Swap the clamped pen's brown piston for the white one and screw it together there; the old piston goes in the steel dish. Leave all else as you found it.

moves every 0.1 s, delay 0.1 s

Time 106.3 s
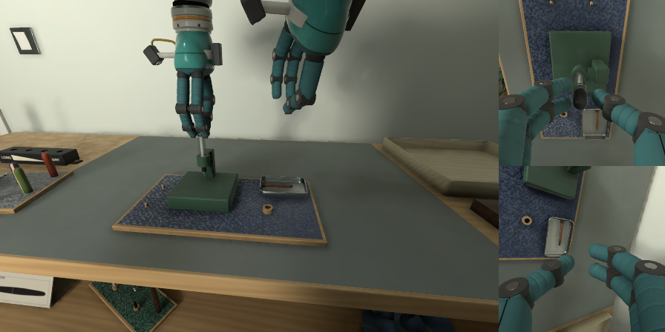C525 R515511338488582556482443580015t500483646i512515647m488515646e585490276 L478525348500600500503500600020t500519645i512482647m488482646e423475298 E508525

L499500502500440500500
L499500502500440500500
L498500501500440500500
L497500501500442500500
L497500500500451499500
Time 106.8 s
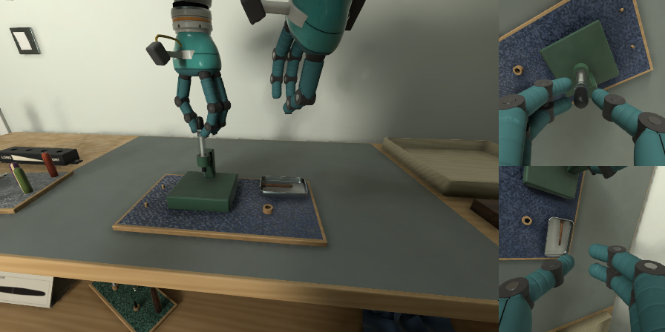C525 R515511338488582556482443580015t500483646i512515647m488515646e585490276 L478525349499600500407499537020t500519645i512482647m488482646e424477298 E508525

L498500500500463499500
L499500500500480500500
L500500500500493500500
hold
hold
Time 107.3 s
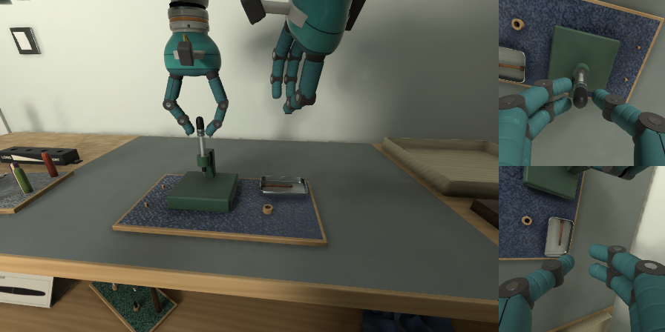C525 R515511338488582556482443580015t500483646i512515647m488515646e585490276 L477525349500600500400500492020t500519645i512482647m488482646e424478298 E508525

L500499500500502500500t500496500i500504500m500504500
L500499500500504500500t500495500i500505500
L501500500500506500500t500495500i500505500m500505500
L501500500500508500500t500495500i500505500m500505500
L501500500500511500500t500495500i500505500m500505500
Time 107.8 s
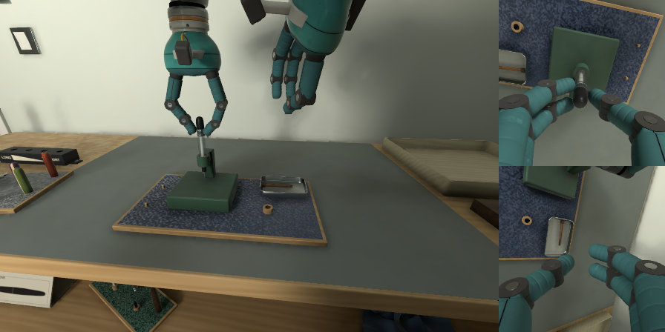C525 R515511338488582556482443580015t500483646i512515647m488515646e585490276 L477525349500600500400500498012t500515645i512485647m488485646e424478298 E508525

L500500500500516500500t500499500i500501500m500505500
L501500500500526500500t500501500m500505500
L502500500500536500500m500505500
L502501500500545501500m500505500
L502501499500552501500t500493497i500506498m500502498
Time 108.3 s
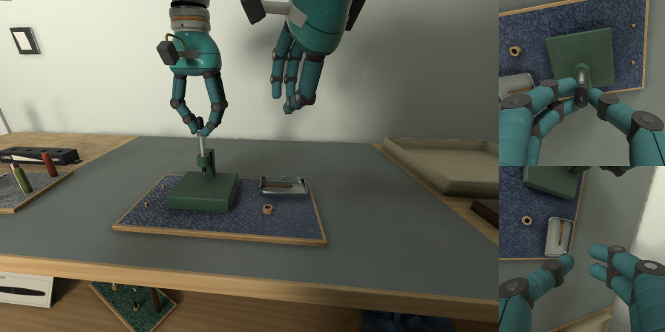C525 R515511338488582556482443580015t500483646i512515647m488515646e585490276 L478525349500600500407500537007t500514646i512486647m488492647e424477298 E508525

L502500498500556500500t500488495i500510496m500505496
L501499498500557500500t500485493i500512495m500507495
L501499498500557500500t500487494i500512495m500506497
L501500498500557500500t500489495i500513495m500503499
L501500497500557500500
